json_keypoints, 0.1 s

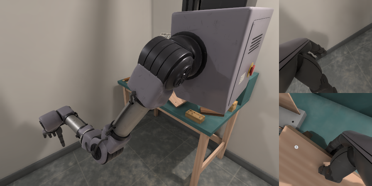R 466 -559 106, 37 55 -75, -6 -79 -61, 14, tips 15 32 123, 22 61 125, 5 61 125, -12 63 122, -33 70 109. L 592 425 89, 0 0 -100, -100 0 0, 96, tips 15 12 123, 26 -105 124, 5 -106 125, -16 -106 122, -40 -102 103. Base. Camera -154 489 669, 65 -60 -47, -70 -72 -4
{"right": {"points": [422.3, -625.1, 196.1, 467.5, -545.3, 116.8, 465.4, -572.4, 95.8], "thumb": [14.5, 31.6, 123.2], "index": [21.7, 60.9, 124.6], "middle": [5.0, 60.8, 125.2], "ring": [-12.2, 62.6, 121.7], "little": [-32.8, 69.6, 109.0]}, "left": {"points": [592.5, 424.6, 208.6, 534.5, 424.6, 88.6, 650.5, 424.6, 88.6], "thumb": [15.0, 12.0, 123.1], "index": [25.9, -105.4, 124.4], "middle": [5.0, -106.2, 125.3], "ring": [-16.1, -106.3, 121.7], "little": [-39.7, -102.0, 103.2]}, "base": [0.0, 0.0, 0.000]}

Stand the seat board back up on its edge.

{"right": {"points": [436.6, -592.8, 224.2, 474.9, -533.3, 126.8, 472.8, -550.8, 117.3], "thumb": [22.6, 79.2, 92.7], "index": [19.7, 34.2, 111.8], "middle": [5.0, 44.1, 117.0], "ring": [-11.2, 52.9, 117.9], "little": [-33.9, 65.9, 109.3]}, "left": {"points": [592.4, 424.3, 208.5, 534.4, 424.4, 88.5, 650.4, 424.4, 88.5]}, "base": [0.0, -0.1, 0.000]}
